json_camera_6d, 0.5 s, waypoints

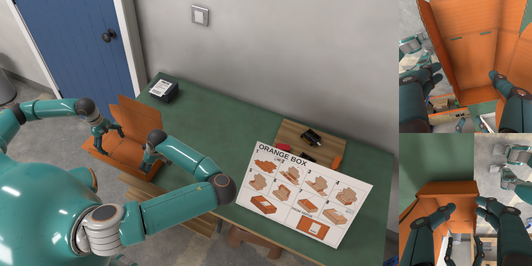R -205 126 1212, -25 45 86, -46 72 -51, 36, tips 0 -27 146, 12 26 146, -12 26 146. L -382 46 1290, 23 63 74, 63 -68 38, 88, tips 0 53 146, 12 -52 147, -12 -52 147. Base. Camera 1161, 1 -62 -79
{"right": {"position": [-0.205, 0.126, 1.212], "rotation": [0.849, 0.527, -0.026, -0.464, 0.723, -0.512], "gripper": 0.036, "thumb": [0.000, -0.027, 0.146], "index": [0.012, 0.026, 0.146], "middle": [-0.012, 0.026, 0.146]}, "left": {"position": [-0.382, 0.046, 1.290], "rotation": [-0.741, -0.384, 0.551, 0.631, -0.677, 0.378], "gripper": 0.088, "thumb": [0.000, 0.053, 0.146], "index": [0.012, -0.052, 0.147], "middle": [-0.012, -0.052, 0.147]}, "base": [0.000, 0.000, 0.000]}

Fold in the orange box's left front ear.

{"right": {"position": [-0.268, 0.097, 1.274], "rotation": [0.880, 0.420, -0.220, -0.468, 0.693, -0.549], "gripper": 0.036, "thumb": [0.000, -0.027, 0.146], "index": [0.012, 0.026, 0.146], "middle": [-0.012, 0.025, 0.146]}, "left": {"position": [-0.451, 0.065, 1.276], "rotation": [-0.283, -0.500, 0.819, 0.815, -0.575, -0.070], "gripper": 0.090, "thumb": [0.000, 0.054, 0.146], "index": [0.012, -0.053, 0.147], "middle": [-0.012, -0.053, 0.146]}, "base": [0.000, 0.000, 0.000]}
